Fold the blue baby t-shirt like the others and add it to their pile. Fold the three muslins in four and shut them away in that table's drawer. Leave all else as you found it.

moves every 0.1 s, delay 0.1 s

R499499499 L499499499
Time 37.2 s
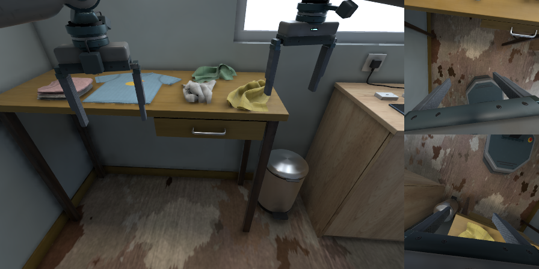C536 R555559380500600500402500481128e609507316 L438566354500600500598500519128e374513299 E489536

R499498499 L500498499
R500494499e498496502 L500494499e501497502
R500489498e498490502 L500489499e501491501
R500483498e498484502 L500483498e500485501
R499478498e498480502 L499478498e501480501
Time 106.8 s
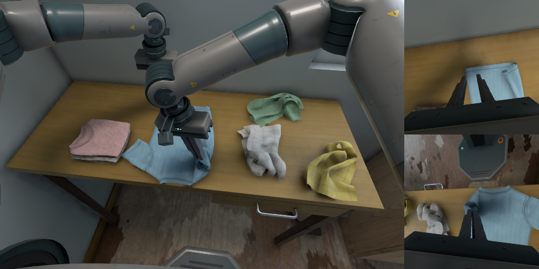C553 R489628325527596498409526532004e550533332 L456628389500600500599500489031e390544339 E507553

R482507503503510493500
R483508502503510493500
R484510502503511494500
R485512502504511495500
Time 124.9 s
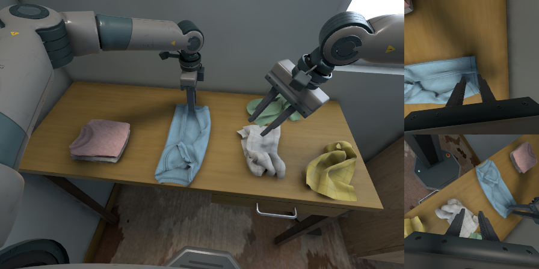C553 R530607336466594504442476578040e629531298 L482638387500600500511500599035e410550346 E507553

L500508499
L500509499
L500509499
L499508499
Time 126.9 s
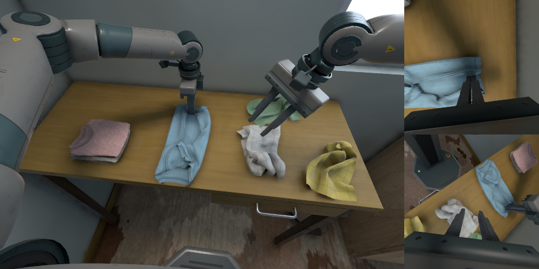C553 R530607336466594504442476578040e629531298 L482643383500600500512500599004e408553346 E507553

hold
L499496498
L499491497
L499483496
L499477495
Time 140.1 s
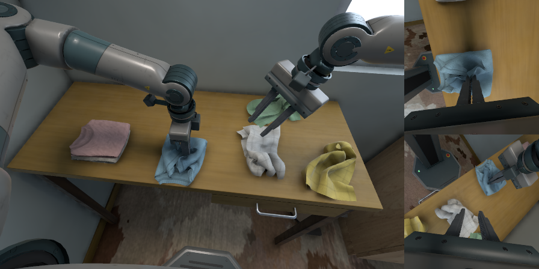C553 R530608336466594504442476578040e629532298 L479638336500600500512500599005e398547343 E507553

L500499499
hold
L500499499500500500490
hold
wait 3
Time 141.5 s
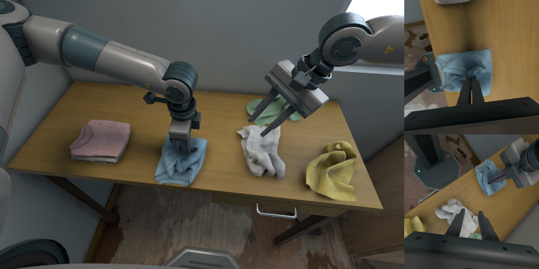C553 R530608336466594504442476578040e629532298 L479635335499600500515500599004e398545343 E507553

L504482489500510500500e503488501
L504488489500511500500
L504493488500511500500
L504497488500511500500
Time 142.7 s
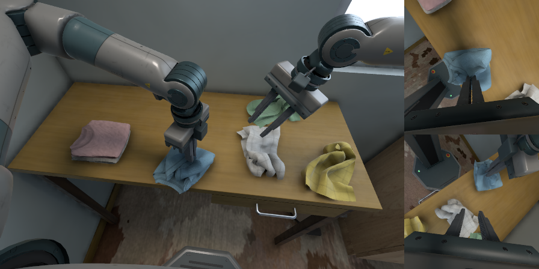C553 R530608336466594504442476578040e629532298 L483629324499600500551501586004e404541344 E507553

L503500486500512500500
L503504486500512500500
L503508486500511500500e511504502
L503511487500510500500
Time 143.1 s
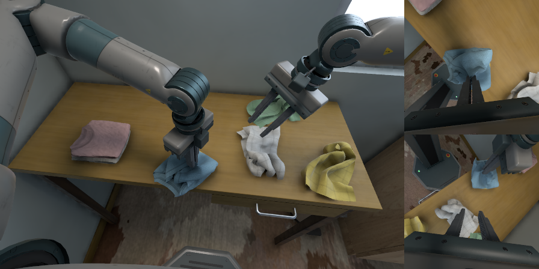C553 R530608336466594504442476578040e629532298 L484630319500600500562500578004e407541345 E507553

L502512488500509500500
L502510490500508500500
L501508492500506500500
L501505495500504500500
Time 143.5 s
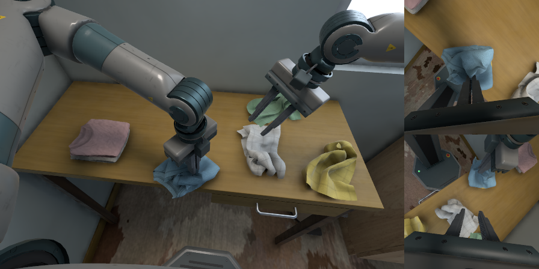C553 R530607336466594504442476578040e629531298 L485632315500600500570500571004e410542346 E507553

hold
hold
hold
hold
L498498503500497500500
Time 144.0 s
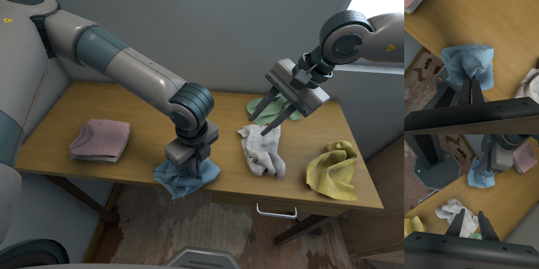C553 R530607336466594504442476578040e629531298 L486634314500600500573501569004e411543346 E507553

L496496508500492500500
L495493515500487500500
L494493519500483500500
L493495522500482500500
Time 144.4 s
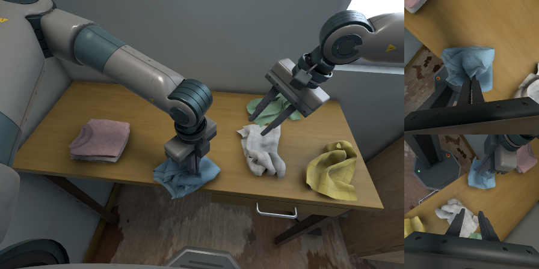C553 R530607336466594504442476578040e629531298 L485633317499600500567501574004e409543346 E507553

L493497522501480500500
L492499522501480500500
L492500522501479500500e487499496
L492502522501480500500
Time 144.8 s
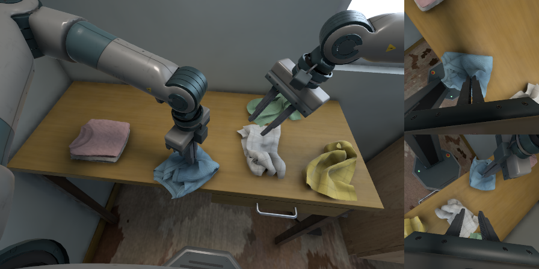C553 R530607336466594504442476578040e629531298 L483632324499600500549501587004e404542344 E507553

L492502522501480500500
L493504523501480500500
L493506524500480500500
L494508522500483499500
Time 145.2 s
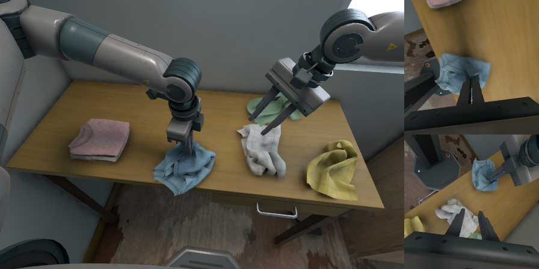C553 R530606336466594504442476578040e629531298 L480632332499600500526500596004e400542343 E507553

L495508518501486499500
L496506511501491500500
hold
hold
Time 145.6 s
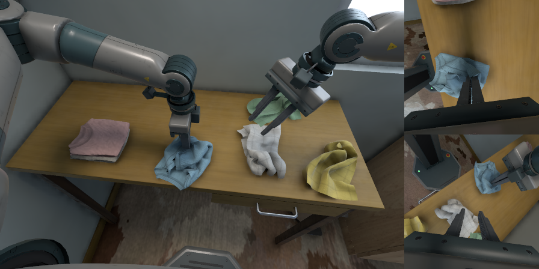C553 R530606336466594504442476578040e629531298 L479635339500600500509500600004e397545342 E507553

L500500500500500500500
hold
hold
hold
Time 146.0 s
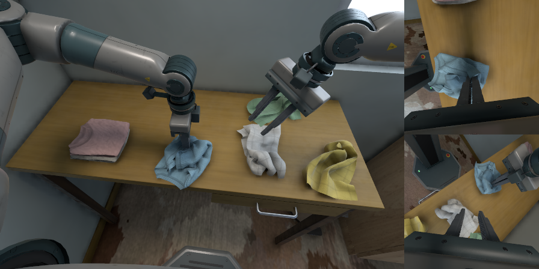C553 R530606336466594504442476578040e629531298 L479635340500600500508500600004e397545342 E507553

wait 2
L499498499500500500526
hold
L500497499
L500497499
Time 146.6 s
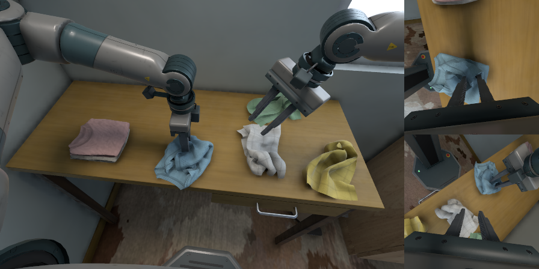C553 R530606336466594504442476578040e629531298 L478635340500600500508500600030e397545342 E507553

L499492499
L498485498500501500505
L496479498
L496475497500501500503e494482497
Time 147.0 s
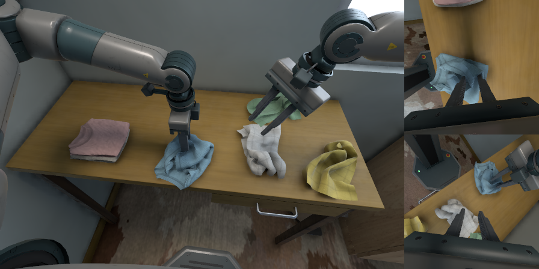C553 R530606336466594504442476578040e629531298 L478632339500600500509500600035e396544342 E507553

L496473497500501500500
L496472497500502500500
L496475497
L496478498
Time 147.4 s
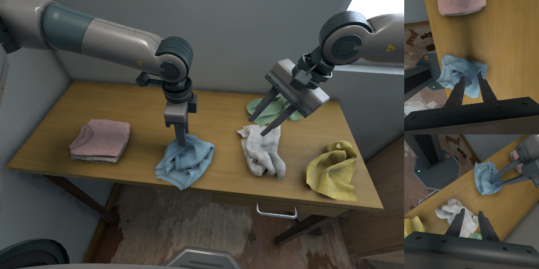C553 R530607336466594504442476578040e629531298 L477624339500600500510500599038e395538341 E507553

L497485498500501500500
L499492499500501500503
hold
L500499499
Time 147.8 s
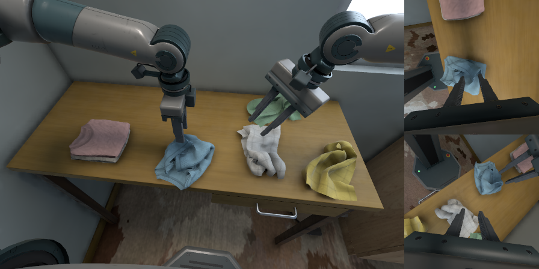C553 R530607336466594504442476578040e629531298 L476619339500600500511500599041e393535340 E507553

hold
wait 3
L500500499500502500497
L501500500500505500500
L502501501500509500496
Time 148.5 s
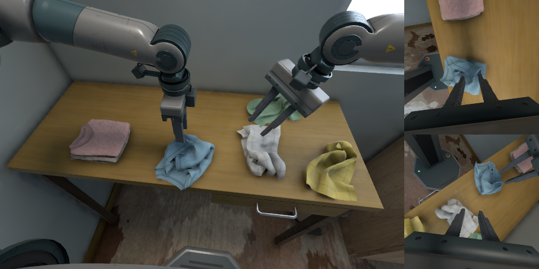C553 R530607336466594504442476578040e629531298 L476619339500600500513500599038e393535340 E507553

L503502501500512500496
L502503501500514500500
L502505500500514500500
L502507500500514500500
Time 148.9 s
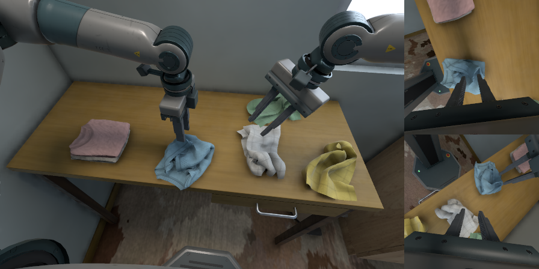C553 R530607336466594504442476578040e629531298 L477620339500600500527501596034e394536340 E507553

L502509500500514500495
L501510500500515500500e503506502
L501512500500515500500e502506502
L500516499500513500500
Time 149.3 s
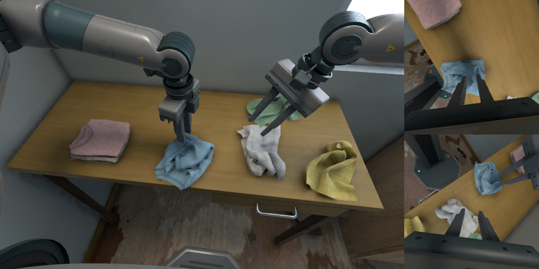C553 R530607336466594504442476578040e629531298 L478624340499600499543501590029e395538341 E507553

L500520499500511500500
L499523499501508500500
L500523499501505499500
L500516499
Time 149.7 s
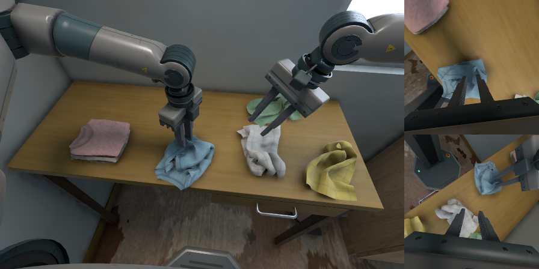C553 R530607336466594504442476578040e629531298 L478631340499600500554501584029e396542342 E507553

L500508499500501500500
L499502499500501500497
hold
hold
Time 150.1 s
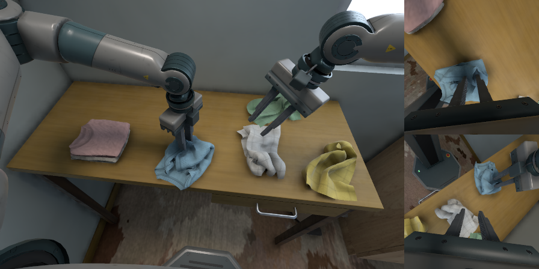C553 R530607336466594504442476578040e629531298 L478634340500600500555500583026e396545342 E507553

hold
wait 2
L500499499500500500490
L500499499500500500490
L500499499500500500503
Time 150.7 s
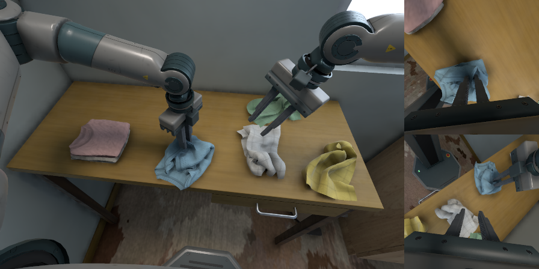C553 R530607336466594504442476578040e629531298 L478634340500600500556500583016e396545342 E507553

hold
L500499499500500500490
L499499499500500500490
hold
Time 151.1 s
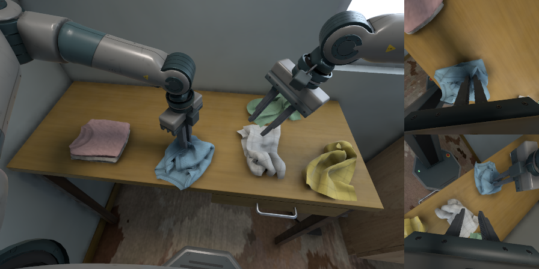C553 R530607336466594504442476578040e629531298 L478634340500600500556500583010e396545342 E507553

hold
L500500499500500500495
L500500499500500500495
hold
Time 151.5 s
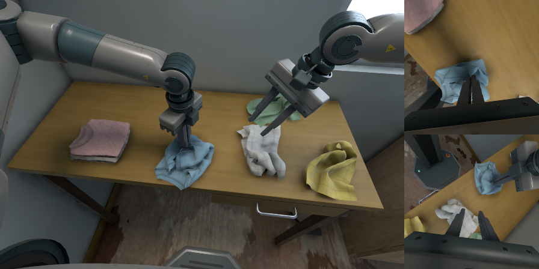C553 R530607336466594504442476578040e629531298 L478634340500600500556501583004e396545342 E507553

hold
hold
L500499499500500500490
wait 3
L499499499
hold
hold
L500494500
L500489500
L500483501
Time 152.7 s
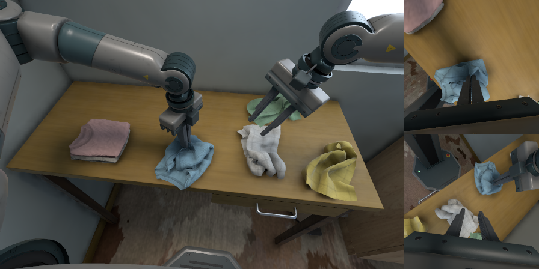C553 R530607336466594504442476578040e629531298 L478634340500600499556501583004e396545342 E507553

L500479501
L500476503
L500476505
L500477507e499483498
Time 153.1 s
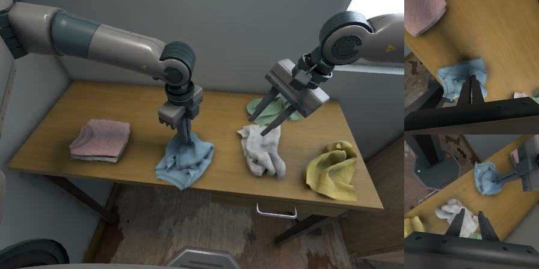C553 R530607336466594504442476578040e629531298 L478627340500600500556500583004e396541341 E507553

L501479507e502487499
L502480509e501487499
L503482512
L504483516
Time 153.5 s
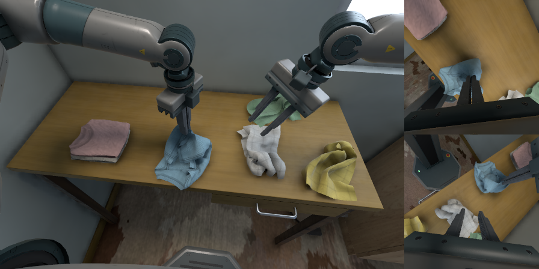C553 R530607336466594504442476578040e629531298 L479620343500600499556501583004e396536341 E507553

L504483518
L505485520
L506487520
L505490519501500500500
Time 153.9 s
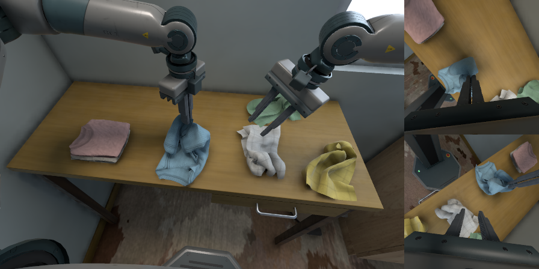C553 R530607336466594504442476578040e629531298 L480615349500600499556501583004e397533341 E507553

L504492515
L502495509
L501497504
hold
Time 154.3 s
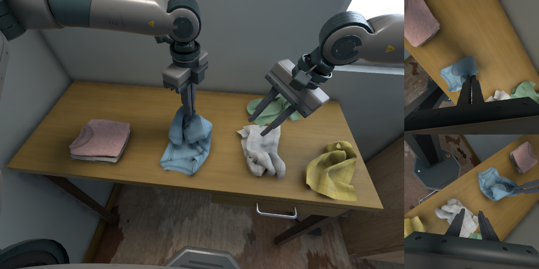C553 R530607336466594504442476578040e629531298 L482612355500600500556500583004e399532341 E507553

hold
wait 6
L500501503500499500500
L500503508500497500500
L500507514500496500500
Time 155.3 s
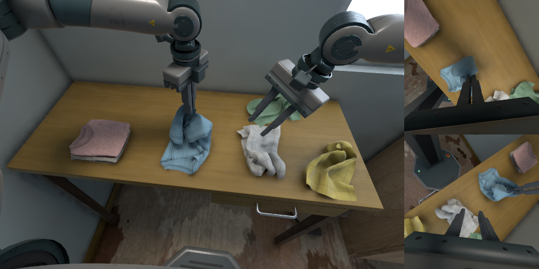C553 R530607336466594504442476578040e629531298 L482612356500600500555500583004e399532341 E507553

L500510518500494500500
L500513521500494500500
L500514522501493500500
L500515522501493500500
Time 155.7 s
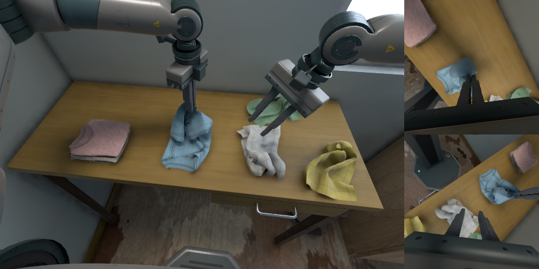C553 R530607336466594504442476578040e629531298 L482615362500600499550501586004e401535342 E507553

L500516521501493500500
L500517520501493500500
L500517520501493500500e507510503
L500518519500494499500e507511503
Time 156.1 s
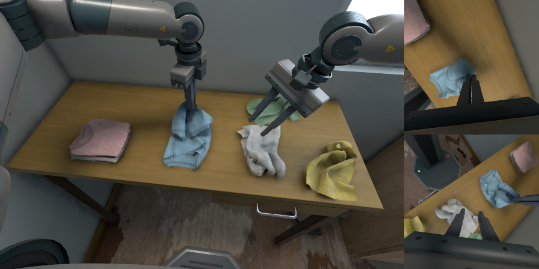C553 R530607336466594504442476578040e629531298 L482621369499600500543501590004e403539344 E507553

L499519518500494499500
L499521517500494500500
L499521516501494500500
L500522515501494500500
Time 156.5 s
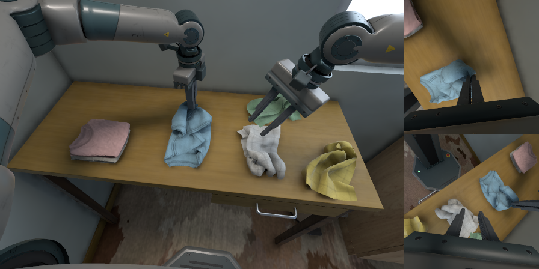C553 R530607336466594504442476578040e629531298 L482628376500600499536501593004e405542345 E507553

L500521514501495500500
L500518511501496500500
L499514507501497500500
L499508504
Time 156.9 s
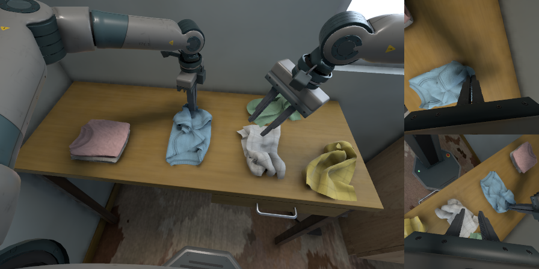C553 R530607336466594504442476578040e629531298 L482636381500600499531501595004e408547345 E507553

hold
L499500500500499500500
hold
hold
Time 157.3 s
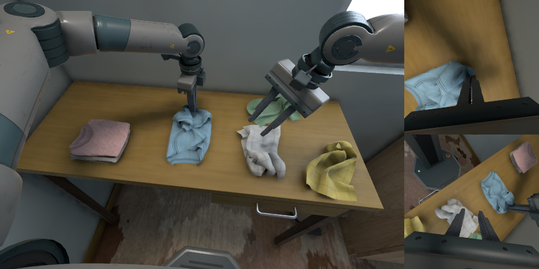C553 R530607336466594504442476578040e629531298 L482638382500600500529500596004e408549346 E507553

L500499499500500500526
L500498499
hold
L499496499500500500504
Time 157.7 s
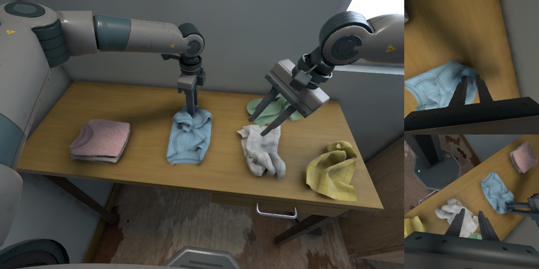C553 R530607336466594504442476578040e629531298 L482638382500600500529500596030e409549346 E507553

L499486499
L497475499500500499503
L495467500500502498500
L492464499500504496500
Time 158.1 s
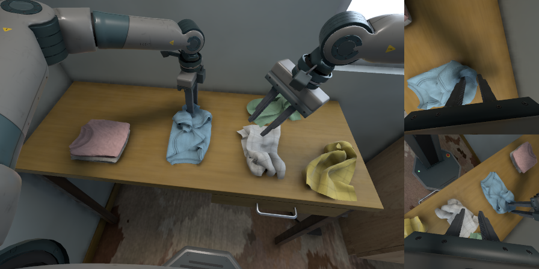C553 R530607336466594504442476578040e629531298 L482634382500600500529500596037e408547345 E507553

L489467497500508494500
L487471496501511491500
L483476493501514490500
L480480491501514489503
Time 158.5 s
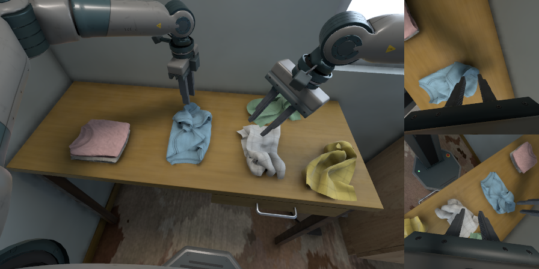C553 R530607336466594504442476578040e629531298 L479623382506600500536498593037e400542343 E507553

L477483489500515489500
L476487487500514489500e460504482
L477491487500513491500
L480494489500510492500
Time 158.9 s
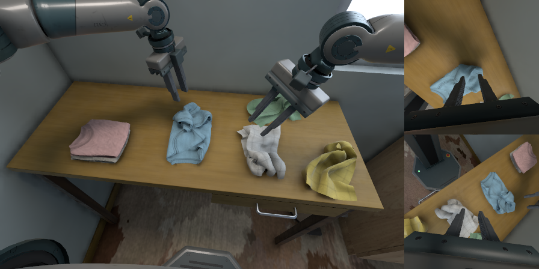C553 R530607336466594504442476578040e629531298 L472617379519598499551491586040e386543337 E507553

L487497492500506495500
hold
hold
L500499499
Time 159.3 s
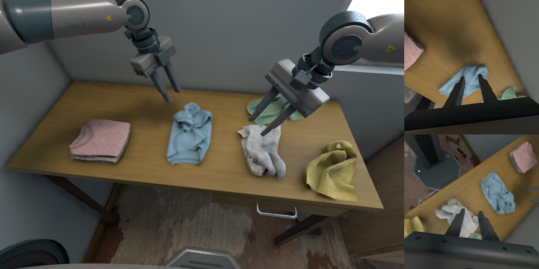C553 R530607336466594504442476578040e629531298 L467616376526597497558487581040e378544333 E507553

hold
hold
L501499497500498501500
L503499494500496502500
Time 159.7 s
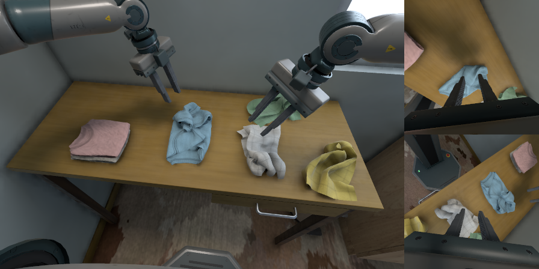C553 R530607336466594504442476578040e629531298 L467616376526597497558487581040e377544333 E507553

L506499491500494504500
L508500489499492505500
L509501487499490506500
L509501486499488506500
